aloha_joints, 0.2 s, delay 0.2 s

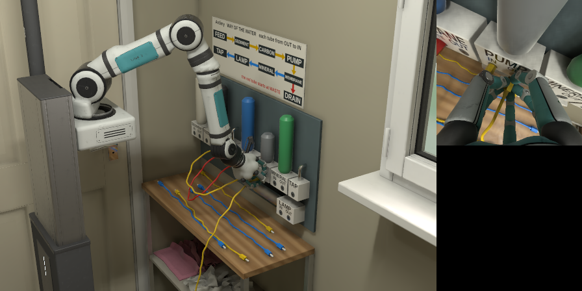R joints 33 56 113 126 40 -38, 598 -194 1003, 71 16 -68, -26 -84 -47, 10, tips 0 -11 142, 15 -5 144, 6 11 143, -7 14 144, -13 -6 144. Torso joints 935. Base. Camera -577 -1834 1956, 48 79 -38, 85 -52 -1
[0.580, 0.985, 1.973, 2.191, 0.706, -0.667, 0.06, 0.000, -0.011, 0.142, 0.015, -0.005, 0.144, 0.006, 0.011, 0.143, -0.007, 0.014, 0.144, -0.013, -0.006, 0.144, 0.935, 0.000, 0.000, 0.000]

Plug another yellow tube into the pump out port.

[0.580, 0.985, 1.973, 2.188, 0.705, -0.666, 0.17, -0.002, 0.007, 0.130, -0.002, 0.009, 0.132, -0.010, -0.027, 0.098, 0.002, -0.028, 0.107, 0.014, 0.028, 0.108, 0.935, 0.000, 0.000, 0.000]
